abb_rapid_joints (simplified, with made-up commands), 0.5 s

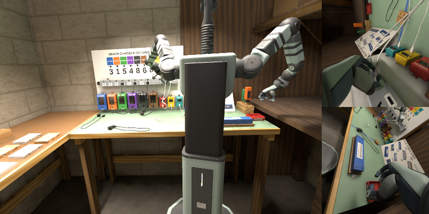R joints 152 36 -46 117 -37 -34 -103, 333 -379 173, 0 0 -100, 42 91 0, 14, tips 14 21 90, 14 58 91, 5 37 62, -9 33 55. L joints 138 18 -41 91 -62 -10 -100, 561 385 284, 63 22 -74, -23 97 10, 6, tips 17 -25 91, 15 -50 92, 5 -38 52, -9 -36 46. Torso joints 830. Base. Camera -885 -40 447, 92 31 -25, 30 -95 -5
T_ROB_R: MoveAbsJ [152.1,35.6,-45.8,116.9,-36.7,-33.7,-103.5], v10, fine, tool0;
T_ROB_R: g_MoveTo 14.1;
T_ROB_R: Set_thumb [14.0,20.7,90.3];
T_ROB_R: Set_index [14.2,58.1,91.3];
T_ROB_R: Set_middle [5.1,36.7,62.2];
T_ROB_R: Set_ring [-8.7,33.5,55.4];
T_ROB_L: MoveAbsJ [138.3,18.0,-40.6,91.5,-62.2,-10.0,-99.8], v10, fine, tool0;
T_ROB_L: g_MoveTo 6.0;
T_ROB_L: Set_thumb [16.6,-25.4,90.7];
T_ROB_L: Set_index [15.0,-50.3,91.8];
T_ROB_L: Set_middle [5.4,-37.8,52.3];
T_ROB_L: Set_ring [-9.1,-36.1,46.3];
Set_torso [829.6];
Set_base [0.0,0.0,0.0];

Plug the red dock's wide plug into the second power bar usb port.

T_ROB_R: MoveAbsJ [152.3,35.5,-46.0,117.0,-36.7,-33.6,-103.6], v10, fine, tool0;
T_ROB_R: g_MoveTo 14.2;
T_ROB_R: Set_thumb [14.1,20.1,90.7];
T_ROB_R: Set_index [14.3,57.6,91.3];
T_ROB_R: Set_middle [5.1,36.8,62.3];
T_ROB_R: Set_ring [-8.7,33.4,55.5];
T_ROB_L: MoveAbsJ [138.5,17.2,-41.2,92.5,-61.7,-8.6,-101.4], v10, fine, tool0;
T_ROB_L: g_MoveTo 0.0;
T_ROB_L: Set_thumb [15.3,-33.5,86.8];
T_ROB_L: Set_index [17.0,-42.3,88.0];
T_ROB_L: Set_middle [5.4,-37.8,52.2];
T_ROB_L: Set_ring [-9.1,-37.1,46.3];
Set_base [0.1,0.0,0.0];
